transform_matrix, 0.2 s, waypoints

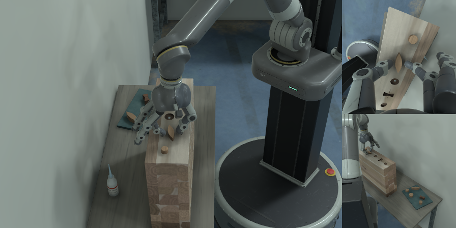R 647 -50 344, 4 -3 -100, 77 -63 5, 29, tips 0 -27 175, 30 103 172, 0 25 177, -30 103 173. Base. Camera 1491 729 1444, -55 -50 -67, -65 76 -4
matrix: 0.633 0.773 0.040 0.647 0.774 -0.633 -0.026 -0.050 0.005 0.048 -0.999 0.344; gripper: 0.029; thumb: 0.000 -0.027 0.175; index: 0.030 0.103 0.172; middle: 0.000 0.025 0.177; ring: -0.030 0.103 0.173
base: 0.000 0.000 0.000

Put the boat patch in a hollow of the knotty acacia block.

matrix: 0.625 0.780 0.040 0.647 0.781 -0.624 -0.025 -0.050 0.005 0.046 -0.999 0.344; gripper: 0.037; thumb: 0.000 -0.031 0.176; index: 0.030 0.119 0.161; middle: 0.000 0.029 0.178; ring: -0.030 0.118 0.163
base: 0.001 0.000 -0.001
